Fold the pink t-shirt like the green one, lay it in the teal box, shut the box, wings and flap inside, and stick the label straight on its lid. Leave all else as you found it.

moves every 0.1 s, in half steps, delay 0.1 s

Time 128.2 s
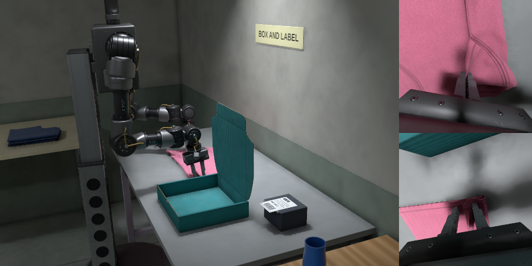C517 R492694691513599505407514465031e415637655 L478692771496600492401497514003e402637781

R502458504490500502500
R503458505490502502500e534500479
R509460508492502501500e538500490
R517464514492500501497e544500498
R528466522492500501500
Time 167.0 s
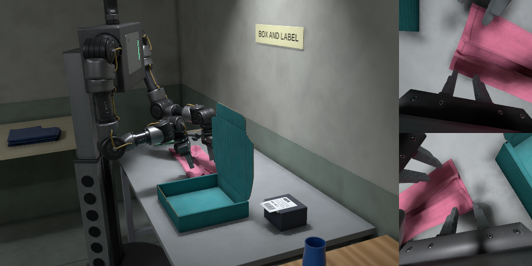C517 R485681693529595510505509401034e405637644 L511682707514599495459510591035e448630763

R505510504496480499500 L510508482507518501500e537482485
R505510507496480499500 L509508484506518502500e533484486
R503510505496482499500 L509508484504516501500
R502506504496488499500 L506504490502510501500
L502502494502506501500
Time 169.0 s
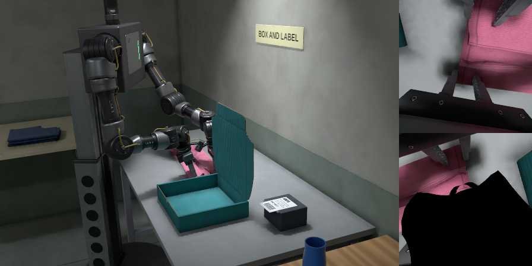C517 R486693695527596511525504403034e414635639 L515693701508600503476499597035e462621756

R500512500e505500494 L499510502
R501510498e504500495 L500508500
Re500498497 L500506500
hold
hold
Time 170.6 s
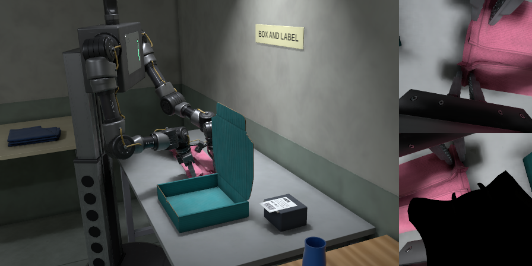C517 R486695696528596510525503403016e415635638 L514694703508600503476499597017e461622757

R498504506 L499504507
R498504506502500501496 L499504507502500501496
R498504506 L499506507
L498506506
R499504504
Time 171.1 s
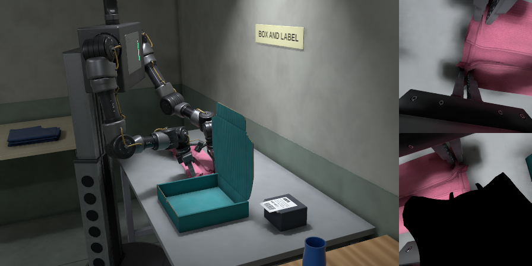C517 R485695698528596511525504403007e416635638 L514694704508600503476499597008e461622758

hold
hold
R499504502500500500495
hold
hold
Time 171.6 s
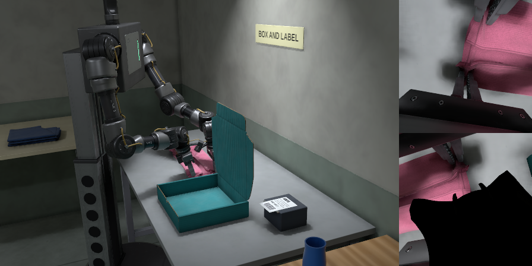C517 R485695698528595510525503403007e416635639 L514694704508600503476499597008e461623758

R500504500
hold
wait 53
R501502498500500506510
R502502494501500508516
R502502491501500511500
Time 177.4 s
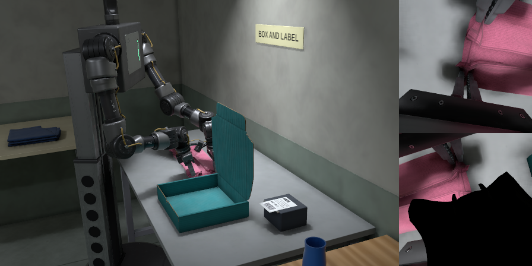C517 R485695698528596511525504403002e415635639 L514694704508600503476499597008e461623758

R502504489501500511515
R502504489501500511500
R502504489501500511508
R504506490502500510500
R502506489501500511508
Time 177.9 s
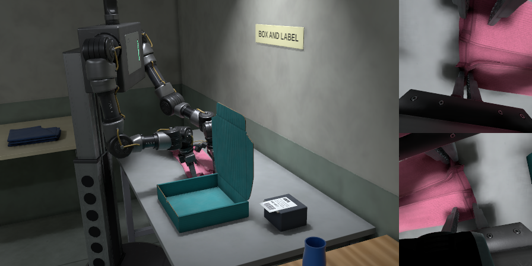C517 R486695696518598512524507403034e412636649 L514694704508600503476499597008e461623758

R502506489501500511500
R501508490501500511500
R501510493
hold
R498510496
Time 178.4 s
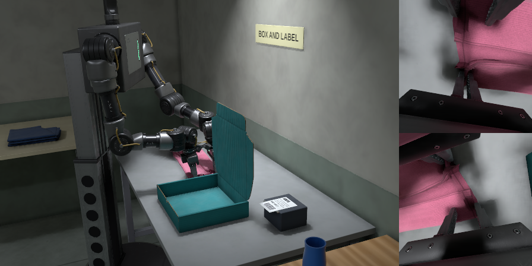C517 R486695694511599513524510403041e413636657 L514694704508600503476499597008e461622758

hold
hold
hold
R498502496
R498496496
R500488497
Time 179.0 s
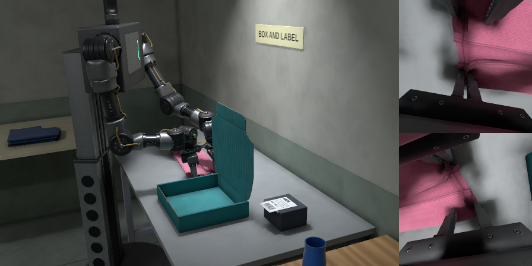C517 R486695694510599512524510403041e413636657 L514694704508600503476499597008e461623758

R501484498
R502488494
R504496490
R505500486
R505500486
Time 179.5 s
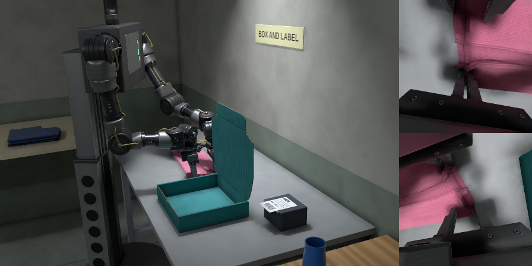C517 R486692692510599513524510403042e412636660 L514694704508600503476499597008e461623758

R504504490
R501510496
R501512498
R500512500
R502512501
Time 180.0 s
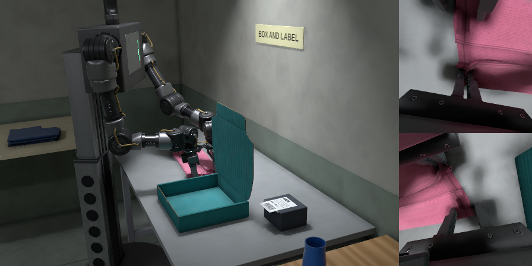C517 R487693690510599513524510403042e412636659 L514694704508600503476499597008e461623758

R501512498
R501508498
hold
hold
R500504503502498501496
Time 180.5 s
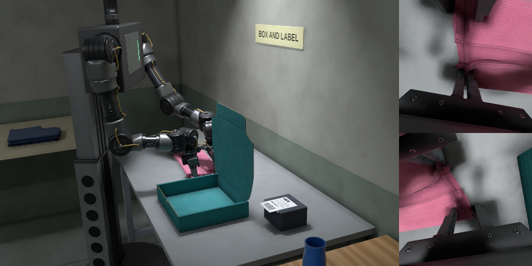C517 R487696690510599513524510403042e413636657 L514694704508600503476499597008e461623758

R500504506502498501492
R499504507
R499504510500500500490
R499504507
R499502507501500498496
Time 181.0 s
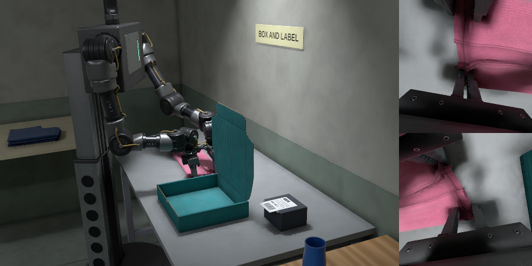C517 R487696691510599513524510403030e413636657 L514694704508600503476499597008e461623758

R498502506
R498502506500500500496
R499502504
R500504506500500500496
R500504506
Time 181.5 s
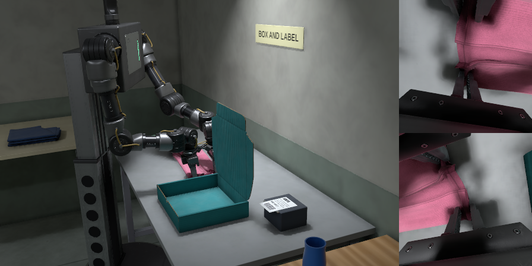C517 R487696693510599513524510404018e413636657 L514694704508600503476499597008e461623758

R499504504500500500496
R499504504
R499504504499500502494
R498504506
R498504506
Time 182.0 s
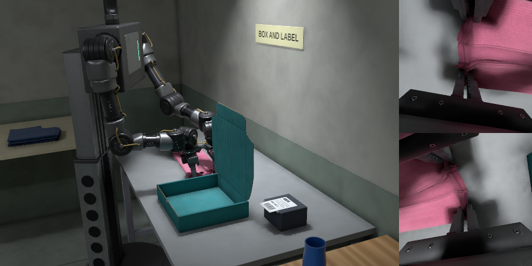C517 R486696694510599513524510403008e413636657 L514694704508600503476499597008e461623758

hold
hold
hold
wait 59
Le517494505
L499504502e532484506
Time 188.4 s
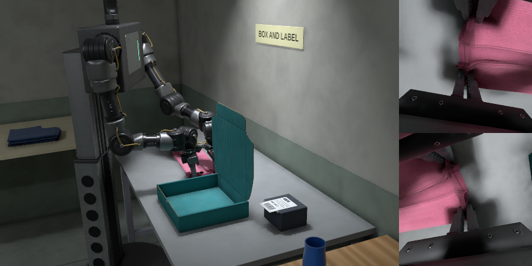C517 R486696694510599513524510403008e413636657 L513694704508600503476499597008e461623758

Le539478505
Le540474503
Le543472500
Le542468497
L499504502e541466496
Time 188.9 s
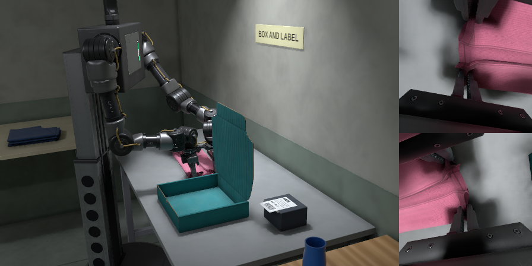C517 R486696694510599513524510403008e413636658 L514695704509600503476499597008e469618759

Le541464493
Le539464492
Le538464490
Le533464489
L499502502e530464487
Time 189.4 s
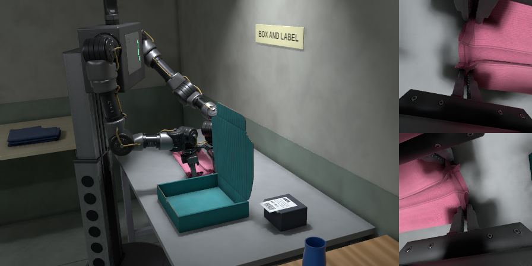C517 R486696694510599513524510403008e413636657 L514695704509600503476499597008e479609758

Le529464485
Le525468487
Re492500503 L500502503
Re484500510
Re480502514
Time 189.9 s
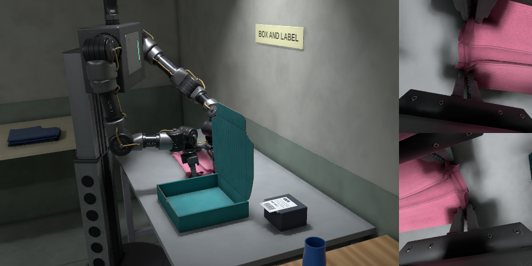C517 R486696694510599513524510404008e412636658 L514695704509600503476499597008e485602755

R499504502500500500500e480502514
Re481500513
hold
Re488500511
hold
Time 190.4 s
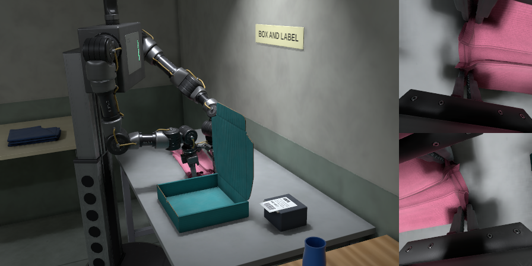C517 R486696695510599513524511404008e408636662 L514695704509600503476499597008e485601755

R497498500e490500515 L499498502
R499488502501500498500e489498509 L499486504496500499500
R498476506503500497500e486498507 L499474507494500498500
R498468509504502495495 L499468510493498496500e519494546
R495468512504502495500 L498468509493498496500e517494541
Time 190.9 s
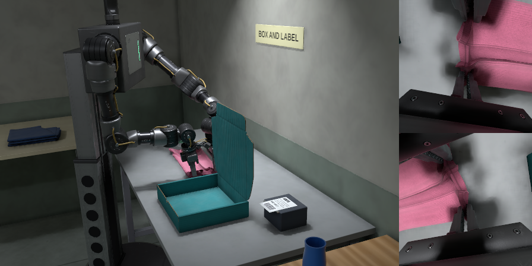C517 R486693695511598514524511404008e406636665 L513692705509600501476501597008e486602759

R495468512504500495500 L495468512491500495500e514498547
R495468512504500495500 L495470512491500495500
R495468514505500494500 L495470514490500496500
R495466517507502495500 L497468516490500496500
R494466519507502495500 L495468517490500496500
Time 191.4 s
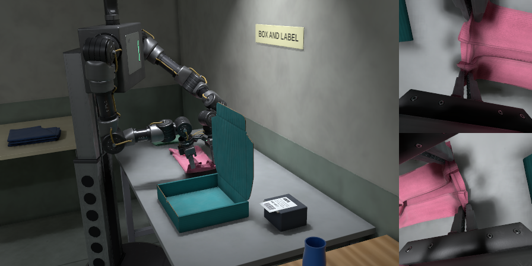C517 R485684698516597519524515404005e402636666 L512683708514599492476511596008e490601771

R494466519507502495500 L494468519490500494500
R493468520507500495500 L493468520490500494500
R493466523508500494500 L493468523488500492500
R490466526508502494500 L495468524487500494500
R489466530508502494500 L493468529487500494500
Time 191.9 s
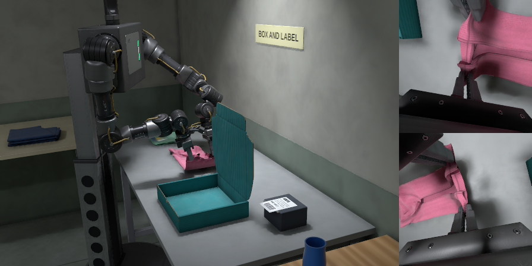C517 R483676704520595524524519405005e399636668 L511675713519597483476521595008e490602785

R491468532510502495500 L492470530488500492500
R491470532510502495500 L489472530488498492500
R489472533510502495500 L489474530488498492500
R488474535508500494500 L491474532487500494500
R488476535510500495500 L491478532487500494500
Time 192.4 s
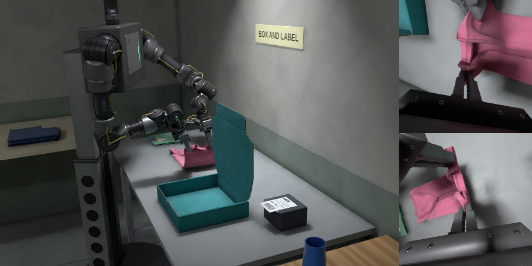C517 R481668712525592531524525406005e395635671 L508668721525593473477533592008e488602801

R489480533508502497500 L489482533488498495500e466510563
R490482536508502497500 L491482535490498494500e463510561
R490482536508500497500 L491484535490498494500
R488482535508500497500 L489484533490500494500
R488484535508502497500 L489486533488500495500
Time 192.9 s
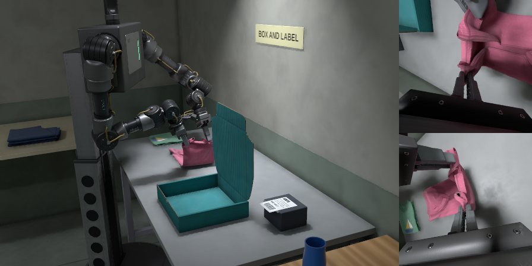C517 R478663720528589537524531408005e393635672 L506663730530589465478542588008e480603816

R490486536508502497500 L491486535488498495500
R490486536508500497500 L492488533490498494500
R490488536507500498500 L489490533491498495500
R489490533505500497500 L491490532491498495495
R489492533507500498500 L491492529491500495500
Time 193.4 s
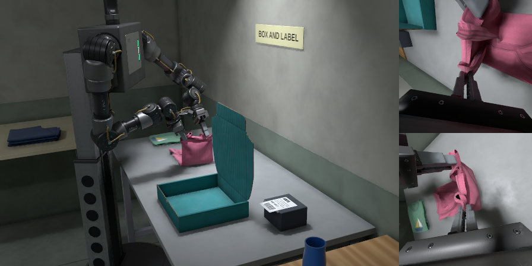C517 R476660729531586541524535410005e393635671 L503660738534584458479551584007e471602831

R489492530507500498500 L491494529493500496500
R489494530507500498500 L491494529491498498500
R492496525 L493496523493498496500
R495498514
R497498503501500498500
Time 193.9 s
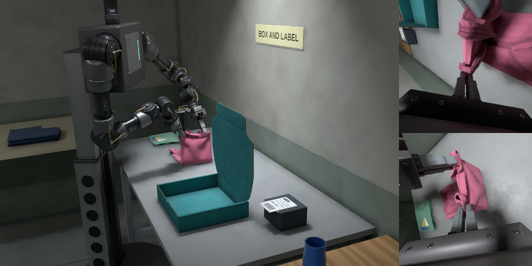C517 R473658736533583545524538411005e394635670 L501659745537580453480556580005e462601841

L501500498
hold
hold
hold
hold
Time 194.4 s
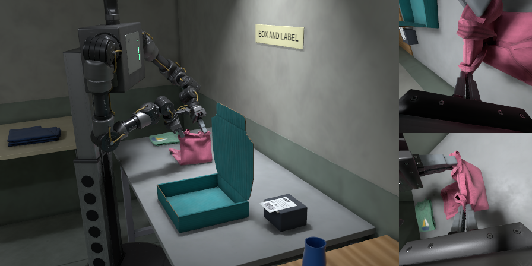C517 R473658736533583545525539411005e394635669 L501658745537580453480557580005e461600842

hold
hold
hold
hold
hold
hold
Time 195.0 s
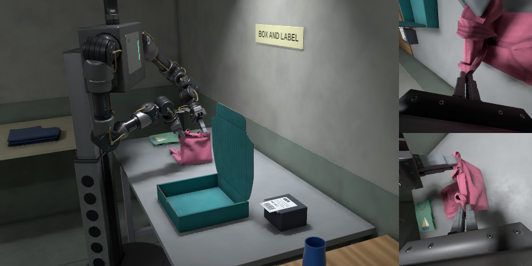C517 R473658736533583545525539411005e394635669 L501659745537580453480557580005e461600842

hold
hold
hold
hold
hold
hold
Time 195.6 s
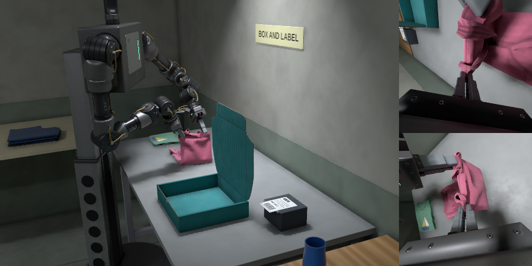C517 R473658736533583545525539411005e394635669 L501659745537580453480557580005e461600842

hold
hold
hold
hold
hold
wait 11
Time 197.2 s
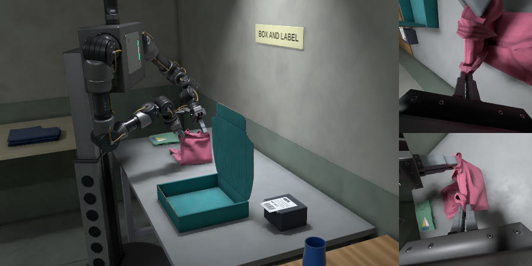C517 R473658736533583545525539411005e394635669 L501659745537580453480557580004e461600842

hold
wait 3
R501500498 L500500497
R503500497500502500500 L501500496500502500500 B500500502
B500500504
R503498497 L501500496 B499500506
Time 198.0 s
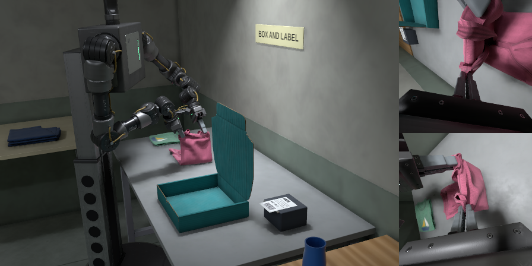C517 R473658736533583545524539411005e394635669 L501659745537580453481557580004e461601842

R501498496502502501500 L502500494 B499500508
R500498494 L502498491500502500500 B499500510
R501500493500504500500 L505498488500504500500 B499500512
R505500488500504500500 L506500484499504502500 B499500514
R508500485500504500500 L507500480500504500500 B499500516
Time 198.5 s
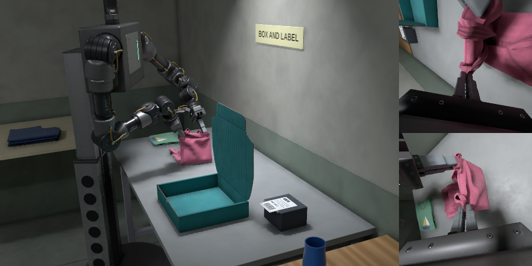C517 R473658738532583545525539411005e396635668 L501658747538580453479557580004e458601842

R506500484502506501500 L508500478500506500500 B499500517
R505500483500506500500 L508500475500506500500 B499500518
R506500478500508500500 L508500473500508500500 B499500520
R507500477500508500500 L508500470500508500500 B498500521
R510500477501508498500 L512498468500508500500 B498500522
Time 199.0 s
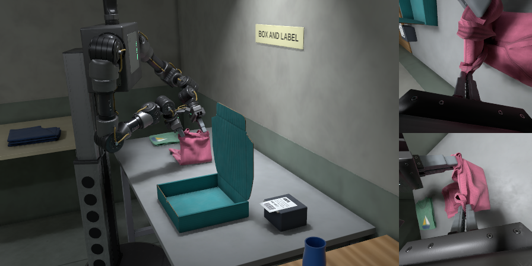C517 R473658739531583546527539412005e399636666 L500659748538580453478557579004e454602842

R508498475501508498500 L512498465500508500500 B498500523
R510498474500510500500 L512500465500508500500 B499500523
R510500474500510500500 L513500464500510500500 B499500523
R512500471500510500500 L514500462500510500500 B498500524
R509500471502510501500 L514500459500510500500 B498500524
